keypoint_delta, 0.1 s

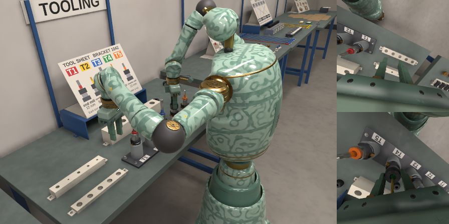R 5 639 1242, 0 100 0, 19 0 -98, 40. L -208 537 823, 0 100 0, -42 0 -91, 30. Base. Camera 1602, -2 48 88, 100 4 0

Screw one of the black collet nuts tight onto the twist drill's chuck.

R499500501495500520500502484 L500500501 B500500500
